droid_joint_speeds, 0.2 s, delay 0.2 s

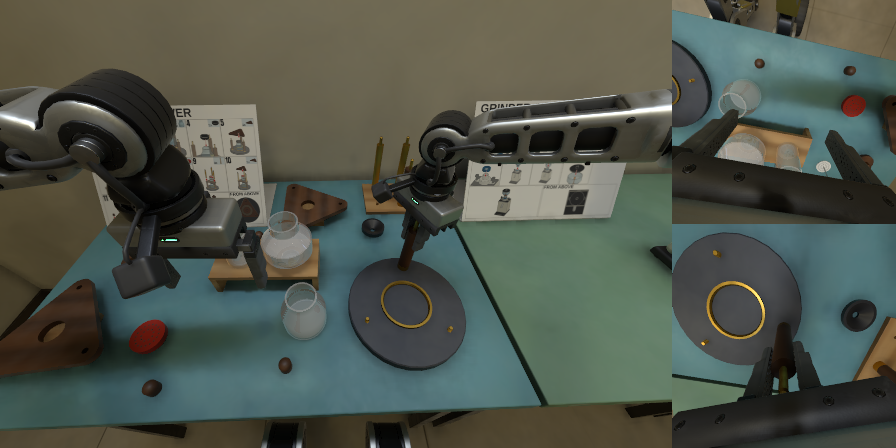R joints 101 37 -113 101 -84 72 -55, 442 -151 120, 0 0 -100, 89 45 0, 24. L joints 92 52 -83 135 -83 95 -96, 301 160 205, 0 0 -100, 0 100 0, 110. Torso joints 341. Base. Head 0 46. Camera 120 0 495, 69 0 -72, 0 -100 0

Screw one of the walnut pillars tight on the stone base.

[0.11, -0.04, -0.15, -0.01, 0.08, -0.10, 2.13, 1.00, 0.00, 0.00, 0.00, -0.01, 0.00, 0.00, 0.00, 0.00, -0.002, 0.000, 0.000, 0.00, 0.00, 0.00]
